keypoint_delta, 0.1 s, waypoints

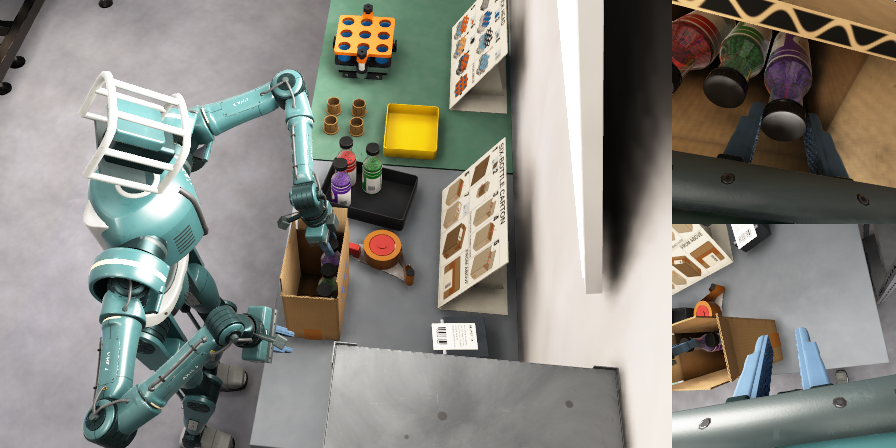R -136 1481 758, 51 82 24, -11 34 -93, 24. L -46 1629 1115, 27 96 -1, 14 -2 99, 39. Base. Camera 2703, -2 81 59, 100 2 0

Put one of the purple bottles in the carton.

R501499500498501501498501501 L500509502500500487502498507 B499500500
